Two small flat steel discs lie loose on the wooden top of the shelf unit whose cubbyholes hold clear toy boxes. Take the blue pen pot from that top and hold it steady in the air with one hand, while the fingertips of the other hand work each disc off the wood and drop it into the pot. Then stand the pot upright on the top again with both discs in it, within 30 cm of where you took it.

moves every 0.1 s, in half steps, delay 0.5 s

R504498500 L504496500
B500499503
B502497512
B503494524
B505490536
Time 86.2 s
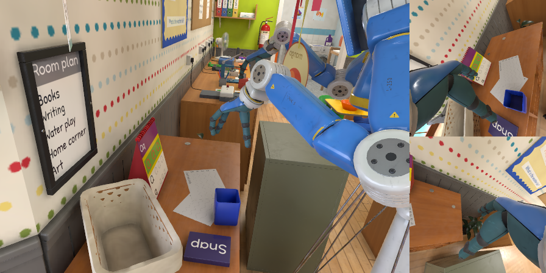C524 R554560549500600500427500568096t515488623i521606624m504606625e642556531 L524579434500600500573500432096t515512623i521394624m504394625e576547343

B507487547
B509484558
L504498504 B510483567
B511481573
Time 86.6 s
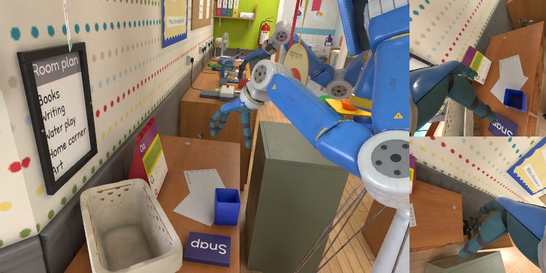C524 R551560548501600500425500566096t515488623i521606624m504606625e641556531 L525578432500600500575500434096t515512623i521394624m504394625e578547343

B512480578
B512479582
B512479582
B512479581
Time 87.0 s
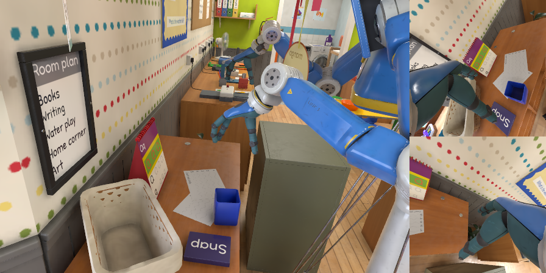C524 R537560540501600500417500555096t515488623i521606624m504606625e630556536 L527579421500600500584500445096t515512623i521394624m504394625e591548341

B512479578
B511481574
B510483567
B509485559
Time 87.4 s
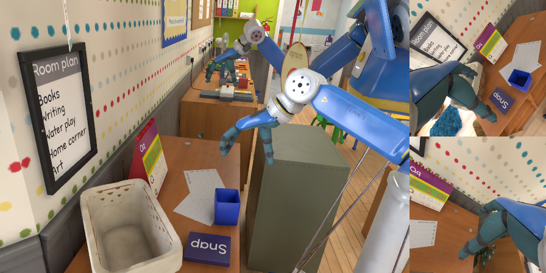C524 R517560522501600500406500535096t515488623i521606624m504606625e609556539 L534579405500600500594500465096t515512623i521394624m504394625e614548341

B507487549
B506490539
B504493526
B502496514
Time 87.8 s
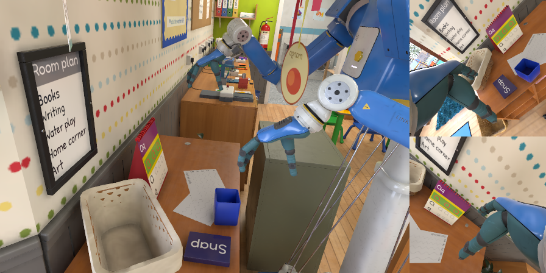C524 R502560502500600500401500513096t515488623i521606624m504606625e587556538 L544579391500600500599500487096t515512623i521394624m504394625e637547346

hold
hold
hold
R502496500
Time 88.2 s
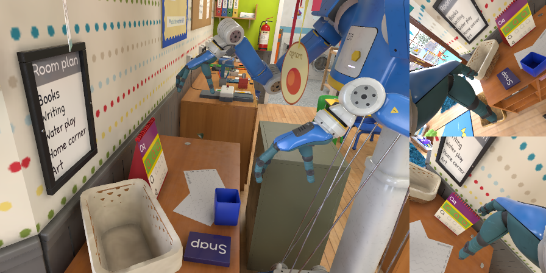C524 R495560488500600500400500500096t515488623i521606624m504606625e573556535 L551579384500600500600500500096t515512623i521394624m504394625e651547352

hold
hold
hold
hold
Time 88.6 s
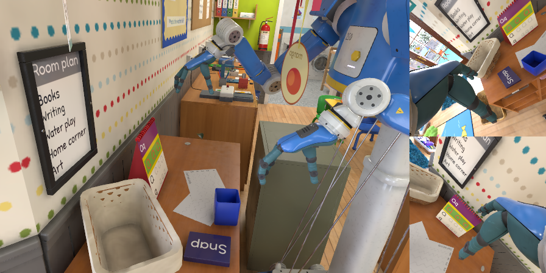C524 R494560486500600500400500499096t515488623i521606624m504606625e571556534 L553579383500600500600500501096t515512623i521394624m504394625e653547353

hold
R502500502 L502500502
R502508502e500510500 L502506502e498510500
R502518502e500520500 L502518502e498522500
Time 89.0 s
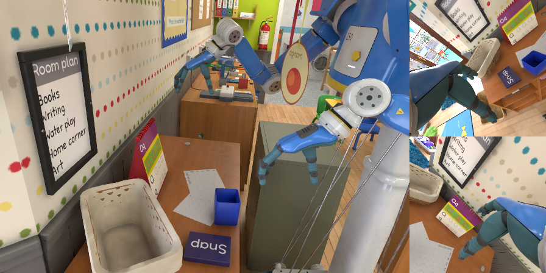C524 R494560486500600500400500499096t515488623i521606624m504606625e571556534 L552579383500600500600500501096t515512623i521394624m504394625e653547353

R502528504e498532500 L502528502e498534498
R502536502e498540500 L502536502e498540500
R502546502e502546500 L502546502e500546500
R502554502e506550500 L502554502e502548504
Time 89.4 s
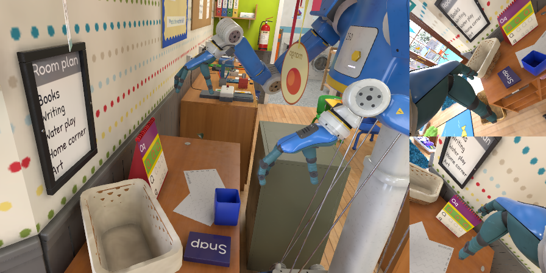C524 R494560486500600500400500499096t515488623i521606624m504606625e571556534 L552579383500600500600500501096t515512623i521394624m504394625e653547353

R502552504e504548500 L502552502e500548502
R504544504e500546500 L502544504e500546500
R502540502e498544500 L502538504e498544498
R502542502e498544500 L502542502e498546500
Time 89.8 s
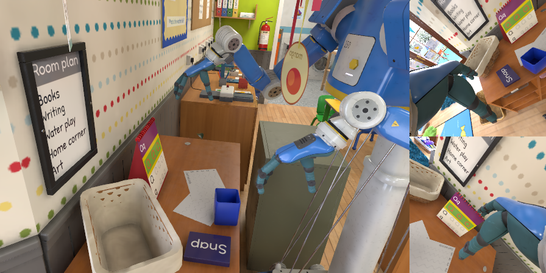C524 R494567486500600500400500499096t515488623i521606624m504606625e571561534 L552586383500600500600500501096t515512623i521394624m504394625e653553353

R502544502e500544500 L502544502e500546500
R502540502e500544500 L502542502e498544500
R502542502e500544500 L502542502e500544500
R502540502e500544500 L502540502e498544500
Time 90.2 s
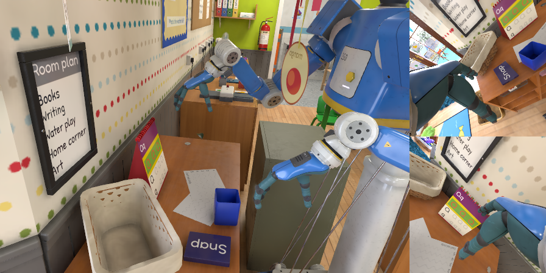C524 R494577486500600500400500499096t515488623i521606624m504606625e572571534 L552596383500600500600500501096t515512623i521394624m504394625e653562354

R502540502e500544500 L502538502e498544500
R502538502e498542500 L502536502e498544498
R502540502e498544500 L502540502e498544500
R502540504e498544500 L502540502e498544498
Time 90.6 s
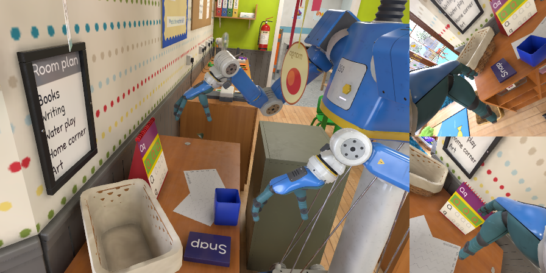C524 R494586486500600500400500499096t515488623i521606624m504606625e572580534 L552605383500600500600500501096t515512623i521394624m504394625e653571354

R502544504e500546500 L502544502e500546500
R502544502e500546500 L502544502e500546500
R502542502e500544500 L502542502e500546500
R502540502e498544500 L502538502e498544500
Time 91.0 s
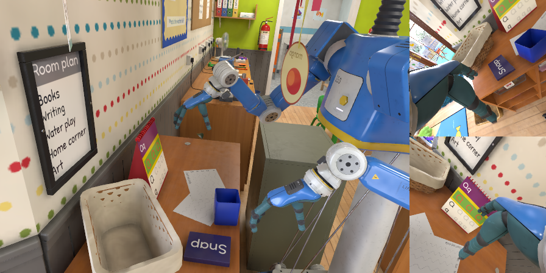C524 R494595486500600500400500499096t515488623i521606624m504606625e572588534 L552614383500600500600500501096t515512623i521394624m504394625e653580354

R502538502e498544500 L502538502e498544500
R502540502e498544500 L502540502e498544500
R502542502e500544500 L502542502e498544500
R502542502e500544500 L502540502e498544500
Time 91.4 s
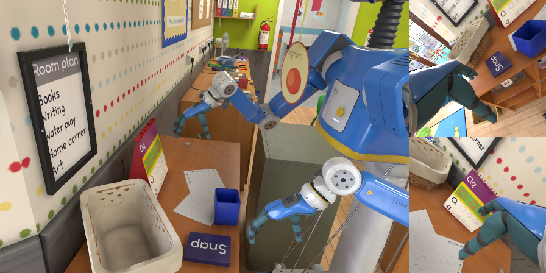C524 R494604486500600500400500499096t515488623i521606624m504606625e572597534 L552623383500600500600500501096t515512623i521394624m504394625e653589354

R502536502e496542498 L502534502e496544498
R502526502e494536498 L502526502e494540494
R502512502e494522498 L502514502e496524496
hold
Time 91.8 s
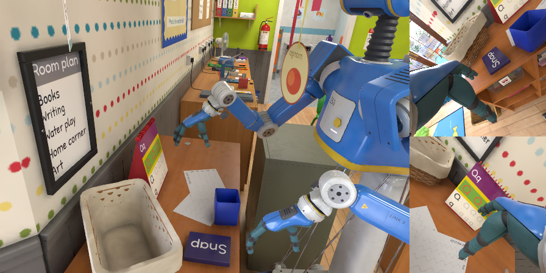C524 R494612486500600500400500499096t515488623i521606624m504606625e572606534 L552631383500600500600500501096t515512623i521394624m504394625e653598354

hold
L502498502
hold
hold
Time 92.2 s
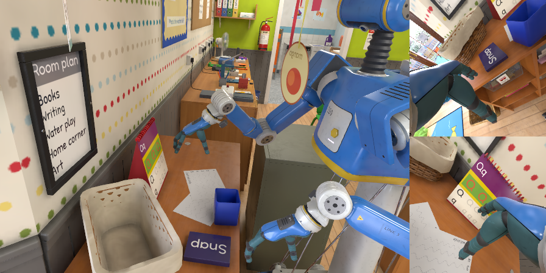C524 R494619486500600500400500499096t515488623i521606624m504606625e571614534 L552638383500600500600500501096t515512623i521394624m504394625e653606353

hold
Ri499500500m500490500
Ri497500500m500466493
Ri495500500m501446471
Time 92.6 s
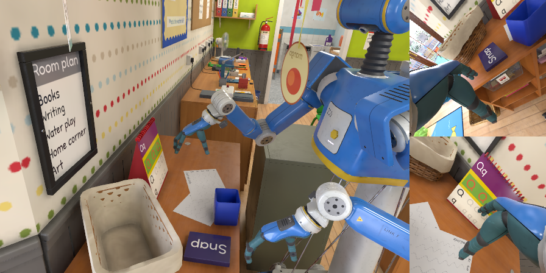C524 R494619486500600500400500499096t515488623i521606624m504606625e571615534 L553638383500600500600500501096t515512623i521394624m504394625e653607353

Ri495500500m502452457
Rm502475463
hold
Rm500498493
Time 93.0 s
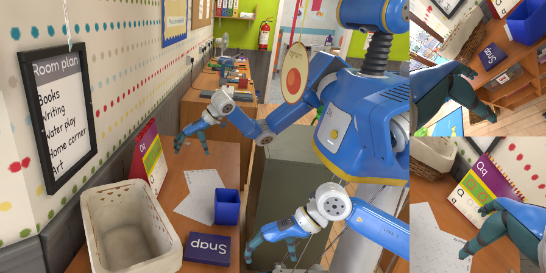C524 R494620486500600500400500499096t515488623i521606624m504599625e571615534 L552639383500600500600500501096t515512623i521394624m504394625e653607353

Rm500499494
R502498506t500506502i500488502 L500498502502500500500
R499500524t500512501i500483498 L496494508506500500500
R497502546500502500500t500511501i500485496 L489490517514500501500
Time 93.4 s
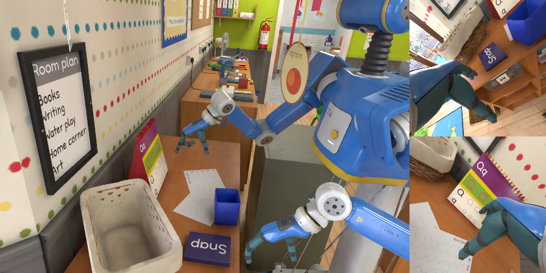C524 R494620486500600500400500499072t515488623i515605624m506544581e571615534 L552639383500600500600500501096t515512623i521394624m504394625e653607353

R494502570500504500500t500510499i500487486 L482486527522500501500
R493504589t500509494i501488485 L476486533528500500500
R492506607500504500500t500511488i500496492 L472484538532500500500
R491506615500506500500t500511484i500497496 L468482540536500500500
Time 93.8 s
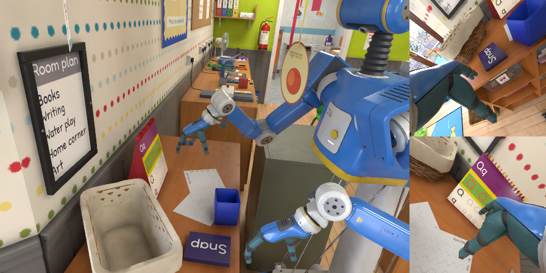C524 R494620487500600500400500499065t515491624i515598625m506543574e571615534 L552639383500600501600500501096t515512623i521394624m504394625e653607353

R491506619500506500500t500508490i500501499 L468482542538500500500
R491504619500506500500t499505501i501493496m500500499 L466482542538500502500
R491504619t500500501i500499499m500501500 L466482542538500502500
R491506619500506502500t500504497i500497498 L468482542538500502500
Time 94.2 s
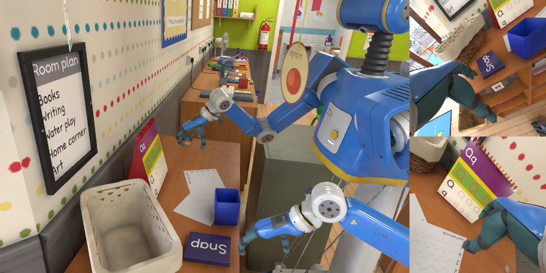C524 R493621501500600501400500501039t516506621i516578610m506543574e574616541 L548637389500599517600500501096t515512623i521394624m504394625e649610354

R491506619500506502500t501512493i501492497m500500498 L470484542538498500500
R491506617500506500500t500499500i500499500m500499500 L470488540536498500500
R491504619500504500500t500497499i499504502m500500501 L472490538536500500500
R491506617500504500500 L474494536536500502500
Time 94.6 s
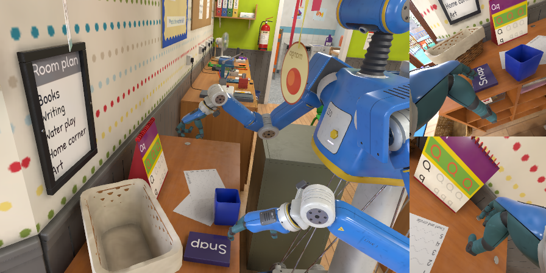C524 R490622524501600500400501505028t515516612i516574607m506543574e580615552 L541633398500591541600500501096t515512623i521394624m504394625e643614356

R491506617500506502500t500498498 L478498535538500502500
R490504613500506502500 L480504535536500502500
R492504603500506500500i500501500 L480512541530500500500
R493502585500504500500 L481518545522500501500
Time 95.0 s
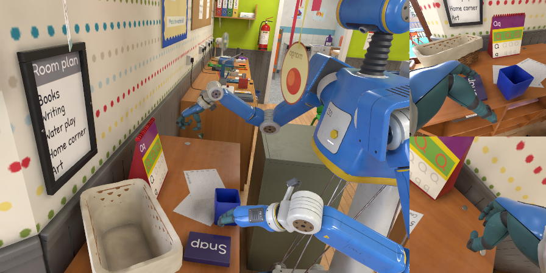C524 R488624548501600500400501508022t516521608i517571606m506543573e584612561 L535630406499578563600500502096t515512623i521394624m504394625e638619361

R495502560 L486522539516500499500
R498498542 L493520524512498499500
R501498520 L501514512
R501496510502502502500 L502506504502500502500
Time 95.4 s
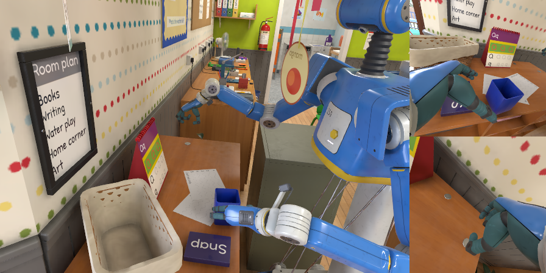C524 R485625571500600500401500512027t516518607i516576608m506544574e586608567 L530630414499559580600500501096t515512623i521394624m504394625e635623367

hold
hold
hold
hold
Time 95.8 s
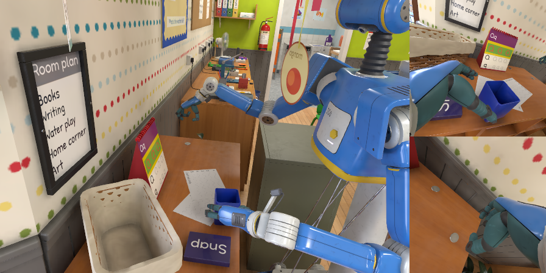C524 R484626582500600499401500513028t516517607i516576608m506544574e586604571 L527634422499550586600499502096t515512623i521394624m504394625e633627373

R504496498
R506492498 L504496498
hold
L504496498
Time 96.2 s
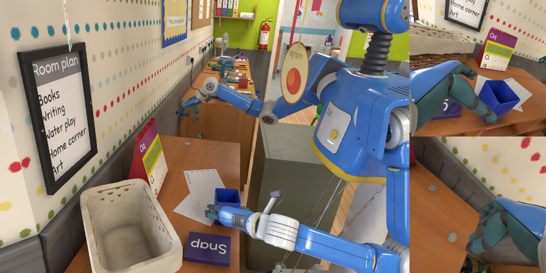C524 R484626583500600500401500514028t516517607i516576608m506544574e586604571 L527635422499550587600500501096t515512623i521394624m504394625e633627374

hold
hold
L503504510e499506514
R502496498 L503514522
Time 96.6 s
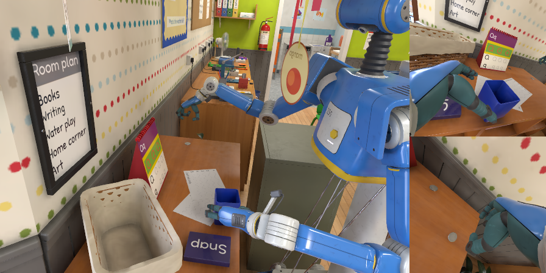C524 R484626583500600500401500514028t516517607i516576608m506544574e586604571 L527634422499550586600500501096t515512623i521394624m504394625e633627374

L502526538
L503532548
L503528544502500500500
L502520532
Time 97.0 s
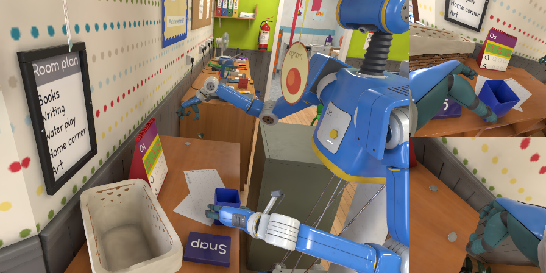C524 R484626583500600500401500514028t516517607i516576608m506544574e586604571 L527634422499550586600500501096t515512623i521394624m504394625e633627374

L501510518t500495501i500503501m500502500
L501506510t500498501m500503500
Lt500492502i500506502m500505500
Lt500501500i500501500m500501500
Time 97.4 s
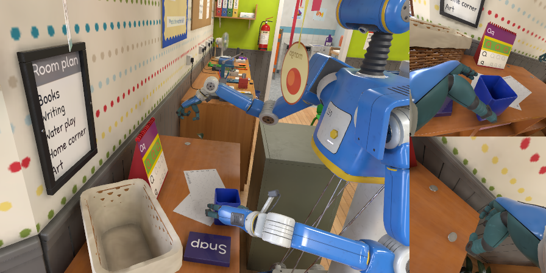C524 R484626583500600500401500514028t516517607i516576608m506544574e586604571 L527640430499550587600500501096t515512623i521394624m504394625e634629379

Li500499500
Lt499500500i500498499m500511500
Lt500498500i500497499
Lm500512500
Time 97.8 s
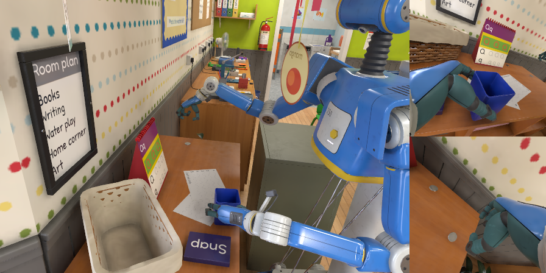C524 R484626583500600500401500514028t516517607i516576608m506544574e586604571 L527642434499550587600500501096t515509624i521397625m504396625e634630382

Lm500512500
Lt500492502i500502501m500501500
Lt500484503i500507502m500500499
Lt500477503i500512502m500502499
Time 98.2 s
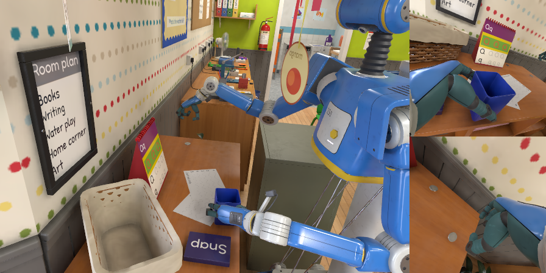C524 R484626583500600500401500514028t516517607i516576608m506544574e586604571 L527642434499550587600500501093t515509624i521399626m504404625e634630382

Lt500482502m500507499
Lt500484501i500510502m500511499
Li500507501m500512499
hold
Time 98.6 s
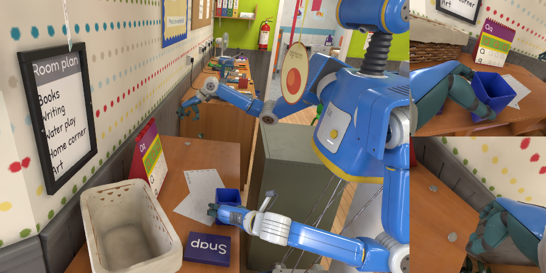C524 R484626583500600500401500514028t516517607i516576608m506544574e586604571 L527642434499550587600500501086t515506625i521400626m504410626e634630382

Lm500510499
hold
R502498498 L502496498
R502502498 L502484498
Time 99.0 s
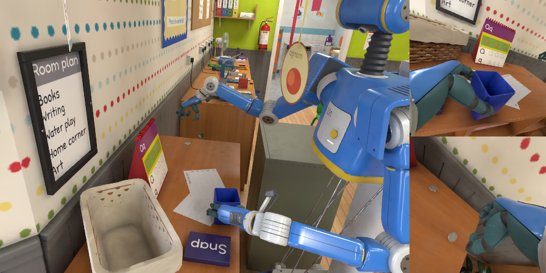C524 R484626583500600500401500514028t516517607i516576608m506544574e586604571 L527642434499549587600500501078t515500626i521404627m504409625e634630382

R502510498 L502470500
R502518498 L500450504
R504524496 L497440512
R504528496 L488440539
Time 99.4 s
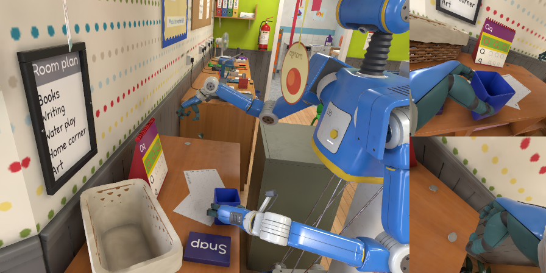C524 R484626583500600500401500514028t516517607i516576608m506544574e586604571 L527642434499549587600500501077t515500625i521407627m504409625e634630382

R502530496 L478450569
R500532496 L467466594
R502532498 L464480604
R502532498 L464488606500500500500i500504501e436508540
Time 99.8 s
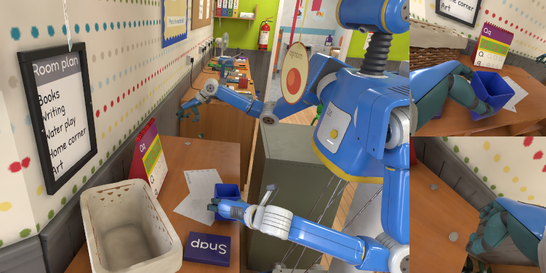C524 R484629583500600500401500514028t516517607i516576608m506544574e586605571 L527636434499550587600500501077t515500625i521407627m504409625e633630381

R504532498500500500500 L466490606e427498518
R504532496 L466490602e422492510
R502530496 L466490600e418488511
R502526496 L469492590e427486516
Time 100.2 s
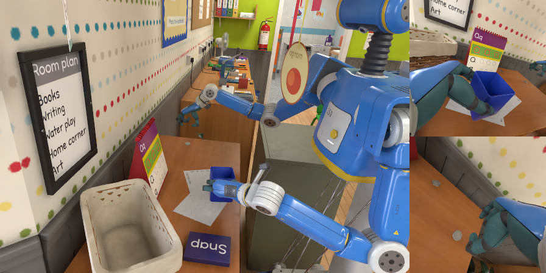C524 R484635582500600500401500513028t516517607i516576608m506544574e588607569 L522628449499550587600500501077t515500625i521407627m504409625e624632386

R502522496 L474492576e437486520
R504516496 L481492557e449486513
R502510496 L488494539e458486500
R502502498 L495496518e469488492
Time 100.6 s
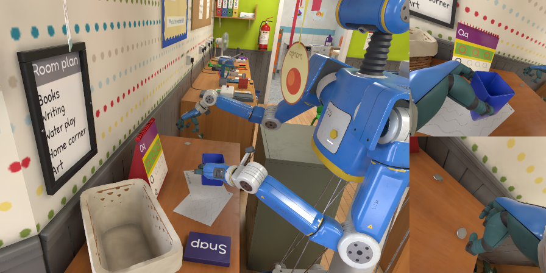C524 R485643582500600500401500514028t516517607i516576608m506544574e589609568 L514626470499550587600500501077t515500625i521405627m504409625e611632391

L498496506e479490489
R502496498
hold
hold
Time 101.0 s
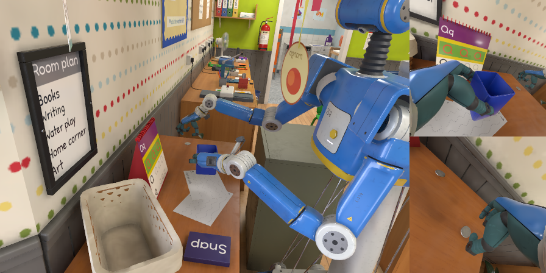C524 R485648582500600500401500513028t516517607i516576608m506544574e589611567 L509626485499550587600500501077t515500625i521405627m504409625e598630394

hold
R502508498
R502522498
R504540498
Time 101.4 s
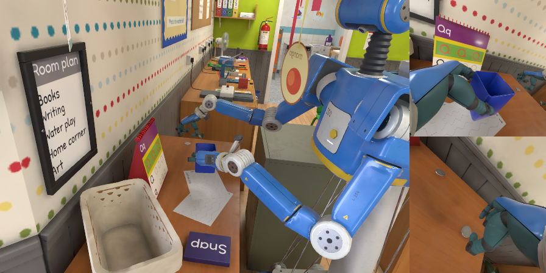C524 R484648582500600500401500514028t516517607i516576608m506544574e589611566 L508625486499550587600500501077t515500625i521405627m504409625e594628393

R504548498
R502540498
R502526498
R502512498
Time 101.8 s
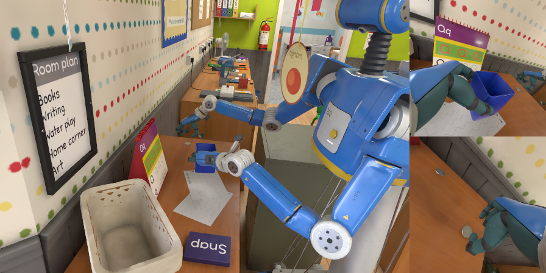C524 R484650582500600500401500513028t516517607i516576608m506544574e589611566 L508625486499550587600500501077t515500625i521405627m504409625e594628393

R502506498
hold
hold
R502500500500500498500
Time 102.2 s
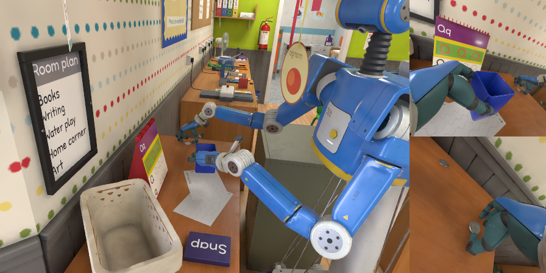C524 R484658582500600500401500513028t516517607i516576608m506544574e590613564 L508626486499550587600500501077t515500625i521405627m504409625e594628393

hold
Lt499486501i499506501m501510500
Rt501505500i500495501
hold
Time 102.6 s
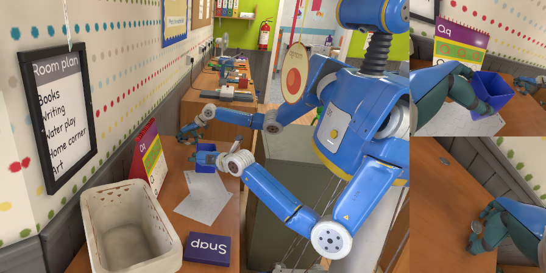C524 R484660582500600500401500514028t516517607i516576607m506544574e590613564 L508625486499550587600500501077t515500625i521405627m504409625e594628393

hold
Rt500502500i500495500
Ri501495500
Rt500499500i501495500
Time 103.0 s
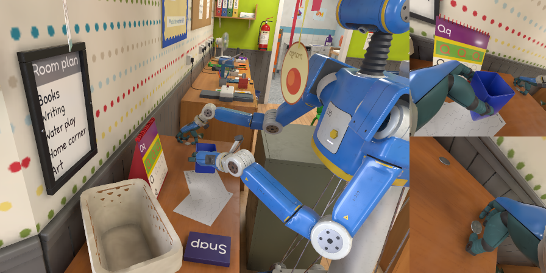C524 R484660582500600500401500513028t516517607i516576607m506544574e589613564 L508625486499550587600500501078t515500625i521405627m504409625e594628393

Rt500496500i501495500
Ri500495501
R504498498i500496501
Ri500495500 Lt501486501i500505501
